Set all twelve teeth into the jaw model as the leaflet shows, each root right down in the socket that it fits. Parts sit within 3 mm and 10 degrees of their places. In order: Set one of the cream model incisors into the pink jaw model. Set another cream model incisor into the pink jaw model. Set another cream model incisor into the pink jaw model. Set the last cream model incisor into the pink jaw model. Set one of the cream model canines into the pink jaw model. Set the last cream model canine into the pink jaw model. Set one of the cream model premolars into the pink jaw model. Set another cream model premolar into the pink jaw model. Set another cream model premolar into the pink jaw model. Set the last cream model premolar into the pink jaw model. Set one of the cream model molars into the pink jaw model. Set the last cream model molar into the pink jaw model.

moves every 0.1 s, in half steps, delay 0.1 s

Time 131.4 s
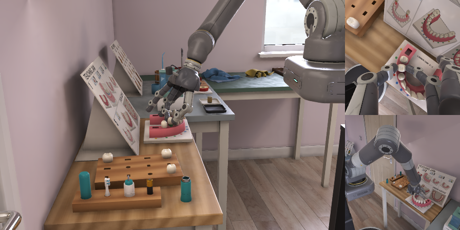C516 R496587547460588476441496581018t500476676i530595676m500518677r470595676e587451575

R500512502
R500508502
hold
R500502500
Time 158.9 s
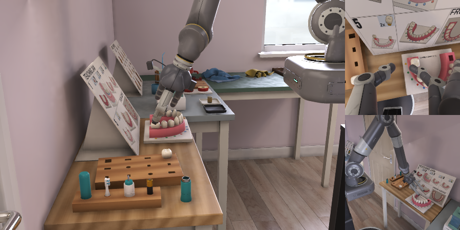C516 R485580530457590511517496599035t500469676i530625657m500528678r470625657e553427517

R504500467502528500500
R504500469502526500500
R505500471500524500500
R505502473500524498500
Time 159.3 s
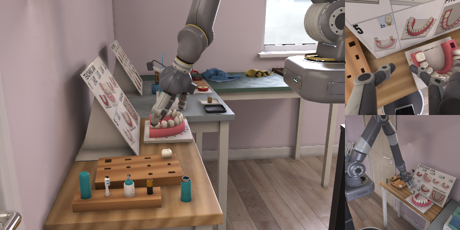C516 R486579523460590519537496593035t500469676i530625657m500528678r470625657e550426499

R505502473502524498500
R503500471502524500500
R505500473502524500500
R505502475502524500500
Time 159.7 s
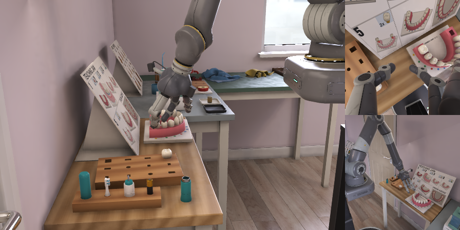C516 R487579518465590526553496585035t500469676i530625657m500528678r470625657e550428482

R503502473502522500500
R501500474502522500500
R503500471500526500500e521544391
R504502467500530500500e525552390
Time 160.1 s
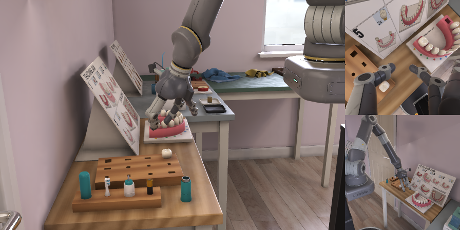C516 R488579512470590532568496574035t500469676i530625657m500528678r470625657e552434460

R506502465502532500500e530564385
R505500461502534500500e537574387
R503500459502536500500e538580397
R503500459502536500500
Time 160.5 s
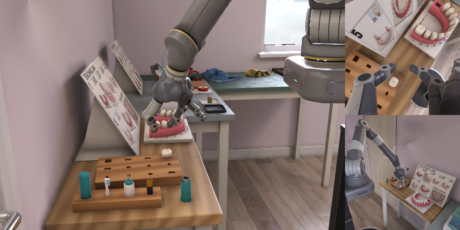C516 R489579504479590538584497554035t500469676i530625657m500528678r470625657e559447436

R505502461502536498500
R505506461500536498500
R504512463500536500500
R504520467500532500500
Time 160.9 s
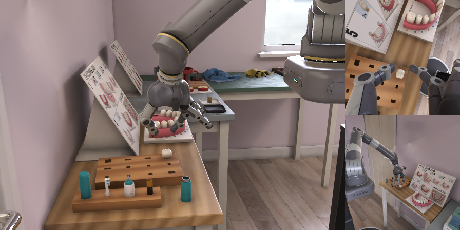C516 R490580495491590543596496528035t500469676i530625657m500528678r470625657e565463420

R505520473500526498500
R502516482500518498500
R501510492500508500500
hold
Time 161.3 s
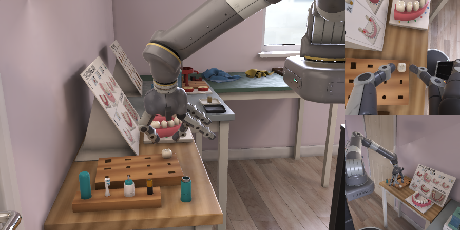C516 R491584490499589545599496511035t500469676i530625657m500528678r470625657e566473415

R500500500498500500500
hold
hold
R502512500
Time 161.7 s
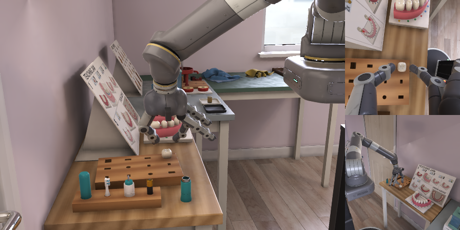C516 R491584490499590544599496510035t500469676i530625657m500528678r470625657e565473415

R502524500
R500530500
R500530500
R500526500
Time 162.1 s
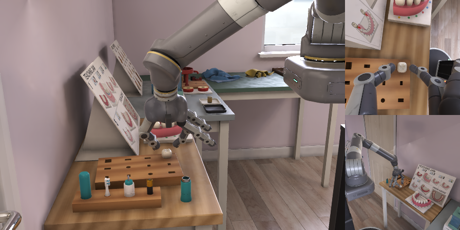C516 R491589490499590544599496511035t500469676i530625657m500528678r470625657e564475414

R500520502
R500514502
R500508500
hold
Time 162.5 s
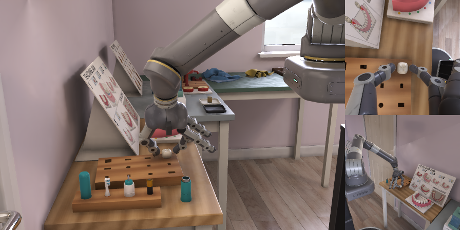C516 R491593490499590544599496511035t500469676i530625657m500528678r470625657e562478414

hold
R500500500
hold
Rt500505500m500496500
R502500500m500495500
Rt500505500m500495500
Rt500505500m500495500
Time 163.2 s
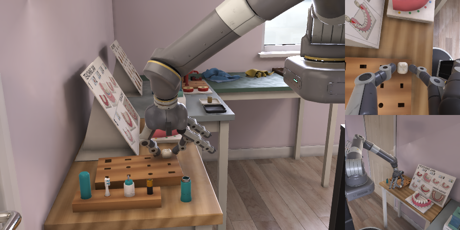C516 R491593490499590544599496511030t500472676i530625657m500525678r470625657e562479414

Rt500505500m500495500
Rt500501499m500498499
Rt500504499i500497502m500494498r500497503
Rt500505498i500493506m500491497r500493506
Rt500506498i500493506m500491497
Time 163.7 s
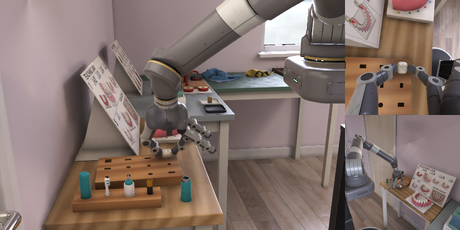C516 R491593490499590544599496511024t500475676i530624658m500523678r470624657e563478414

Rt500507498i500492506m500491497r500492506
Ri500492506r500492506
Ri500492506r500492506
Rt500506498i500492505r500492505
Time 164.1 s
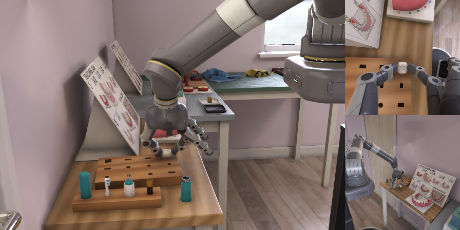C516 R491593490499590544599496511023t500476676i530614665m500522678r470615665e563479414

R500494500i500492505r500492505
R500490500i500492505r500492505
R500482500i500492505r500492505
R500476502
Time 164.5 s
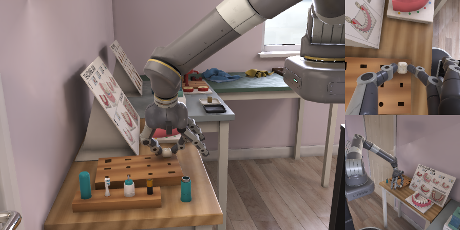C516 R491592490499590544599496511023t500476676i530605671m500522678r470605671e563478414

R501470510500496500500
R498466520502492500500
R496464537500482500500
R497464555500474498500
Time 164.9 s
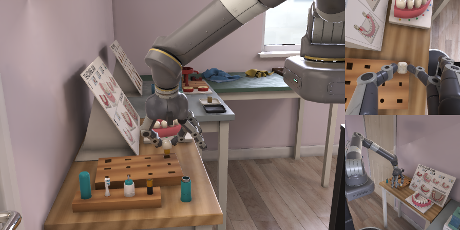C516 R491586492497590544599496514023t500476676i530599675m500522678r470600675e564473415

R495466571500468500500
R491470578500464500500
R494476579500462500500
R494482581500462500500
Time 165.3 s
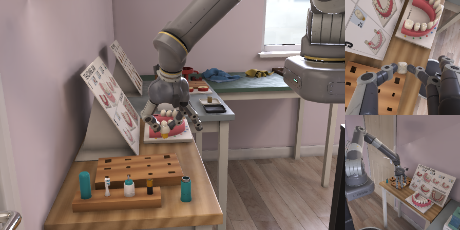C516 R490579506488590542593496536023t500476676i530599675m500522678r470599675e559458426

R493488575500466502500
R492492569500468502500
R495496559500472500500e474440616
R498498547500478500500e482456599
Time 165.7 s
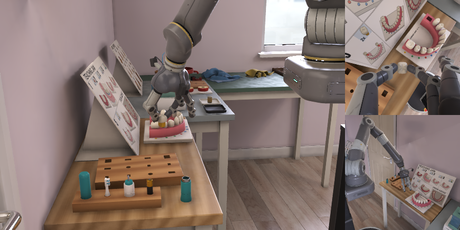C516 R488576522477590537580496560023t500476676i530599675m500522678r470599675e551440451

R497498539500482500500e487464592
R496498537500482500500e492466598
R496500537498482500500e496470603
R496500537498484502500
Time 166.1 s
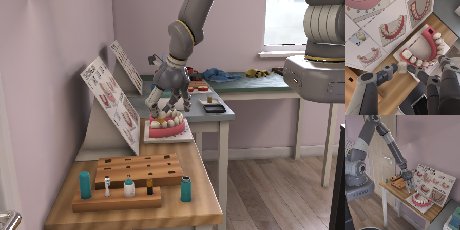C516 R487576532472590534569495572023t500476676i530599675m500522678r470599675e548432472

R498498534500484502500
R498498534500484500500
R498498534498484500500e511488589
R496498535498484500500e515490591
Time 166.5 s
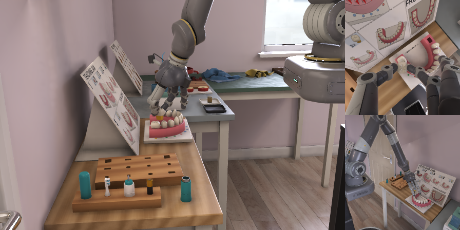C516 R486576540467590530559495580023t500476676i530599675m500522678r470599675e548428492

R497498539498484500500e517494587
R495498539498482500500
R495498539500480500500
R495500543500480500500
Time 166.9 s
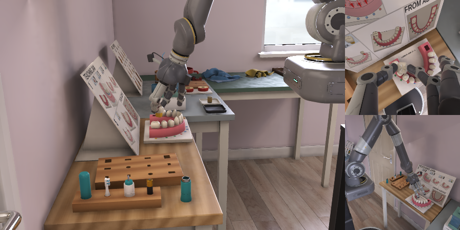C516 R485576548464590525548495587023t500476676i530599675m500522678r470599675e551426510

R495500545498480500500
R494500549498478502500
R494500551498476502500
R495500555498474500500
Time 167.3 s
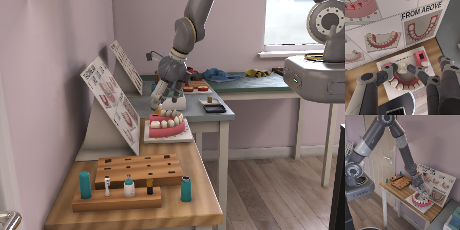C516 R484576557460590519534495594023t500476676i530599675m500522678r470599675e556427526

R495498559500472500500
R493498561500472500500
R494500563498472500500
R495500557498474502500
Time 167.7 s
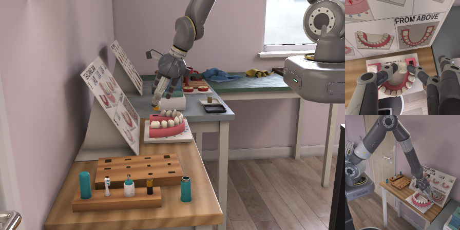C516 R483576570458590511514495599023t500476676i530599675m500522678r470599675e563431542

R497500541498482502500
R499500522500490500500
R499500506500496500500
hold
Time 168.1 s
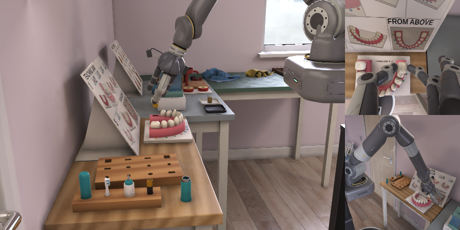C516 R482576579456590504499496600023t500476676i530599675m500522678r470599675e568436553

hold
R498510500
R496522498
R498528498
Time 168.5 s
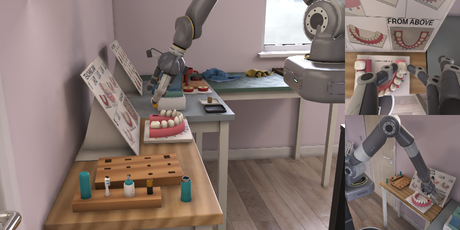C516 R482577579456590503499496600023t500476676i530599675m500522678r470599675e568437554

R500528500
R500522500
R502518500
R500514500
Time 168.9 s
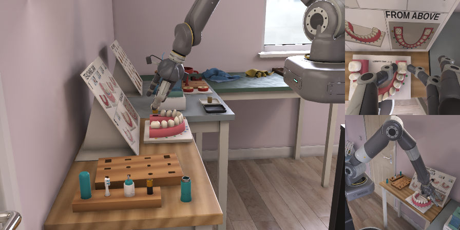C516 R481582579456590503499496600023t500476676i530599675m500522678r470599675e566440557

R500512500
R500512500
R502514500
R502514500
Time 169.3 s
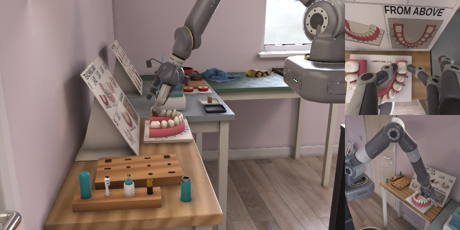C516 R481585579456590503499496600023t500476676i530599675m500522678r470599675e565442559

R500512500
R500510500
R500508502
R500504502
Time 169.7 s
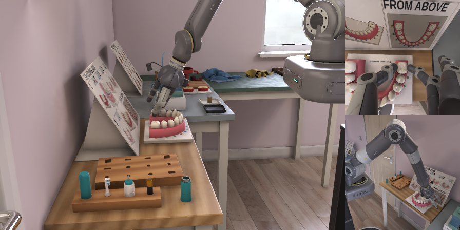C516 R481588579456590503499496600023t500476676i530599675m500522678r470599675e564444560

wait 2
Rt500503499m500496499
Rt500500501m500499500
Rt500498500m500502500
Rt500497500m500503500
Rt500496500m500504500
Rt500492500i500507496m500508500r500507496
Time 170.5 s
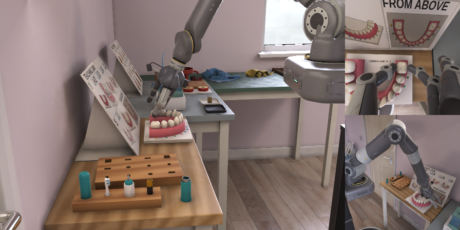C516 R481589579456590503499496600027t500473676i530599675m500523678r470599675e564444560

Rt500484499i500514491m500515500r500514491
Rt500487499i500515491m500514500r500514491
Ri500514490r500514490
Ri500513490r500513490
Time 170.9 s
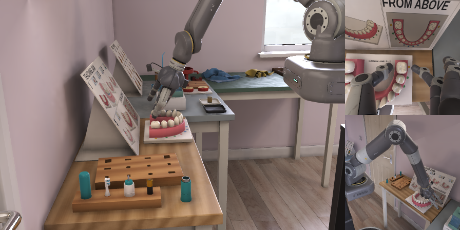C516 R481589579456590503499496600052t500461676i530611668m500536678r470611668e564445560

Rt500499500r500510492
Ri500506495r500506495
hold
R500498500r500501499
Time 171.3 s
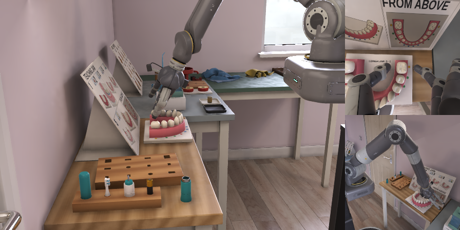C516 R481589579456590503499496600059t500458675i530623658m500540678r470624658e564444560

R500492500i500501499
R500482500
R502470498
R507458495500504502500i500502498r500502498
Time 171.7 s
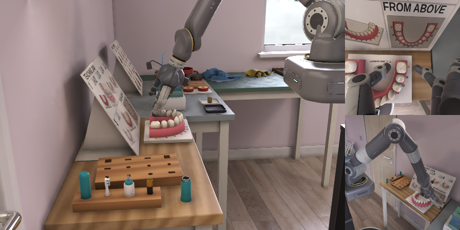C516 R481586579456590503499496600059t500458676i530623658m500540678r470623659e565443559

R515446490500512502500i500502498
R524436483500520504500
R532432478501528506500
R537430475501534506500i500503497
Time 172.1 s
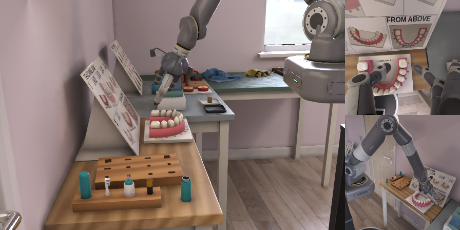C516 R485573577454589509511495599059t500458676i530623659m500540678r470623659e570434551

R541432475501534506500
R541438473501534506500r500503497
R539450475503534506500
R534464478502530504500
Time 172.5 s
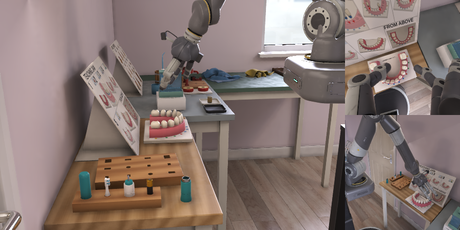C516 R494559571454586522537496593060t500458676i530623659m500540678r470623659e577420533

R524476483502524502500
R515484490500516502500
R509492495500508500500
hold
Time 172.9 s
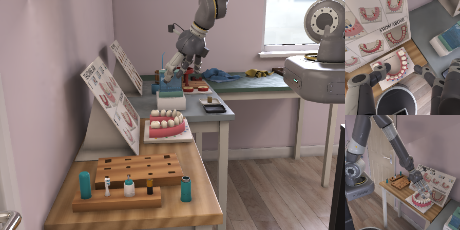C516 R499554568456585530551496586060t500458676i530623659m500540678r470622659e579415518

hold
hold
hold
hold
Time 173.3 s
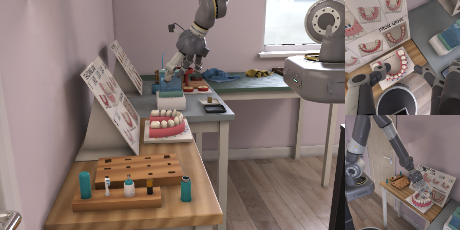C516 R500554568457585530552496586060t500458676i530623659m500540678r470622659e578415516

hold
hold
hold
hold
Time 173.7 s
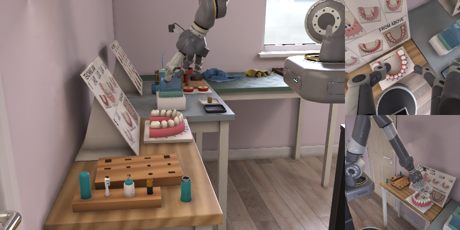C516 R500554568457585530552496586060t500458676i530623659m500540678r470622659e578415516

hold
hold
hold
hold
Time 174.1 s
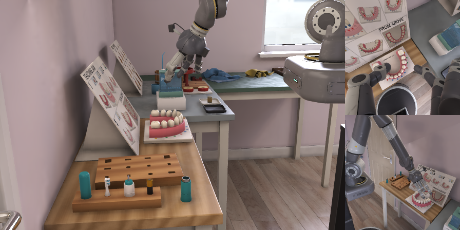C516 R500554568457585530552496586060t500458676i530623659m500540678r470622659e578415516

done
